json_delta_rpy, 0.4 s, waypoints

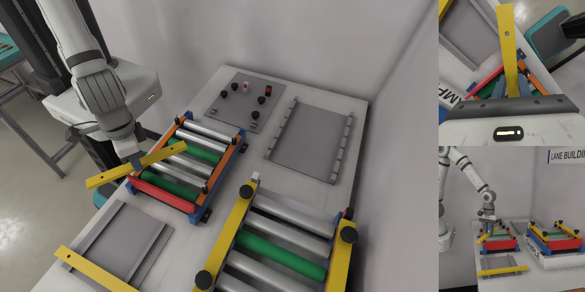R 416 -187 993, -1 0 -100, -85 52 0, 25. Base. Camera 797 -386 1501, -34 53 -78, 86 51 -3

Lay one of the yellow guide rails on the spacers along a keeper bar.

{"arm": {"position": {"x": -28.2, "y": 90.7, "z": 4.4}, "rotation": {"roll": 0.4, "pitch": -0.2, "yaw": 25.5}, "grip": 0.00}, "base": {"forward": -0.2, "left": 0.0, "turn_left": 0.0}}
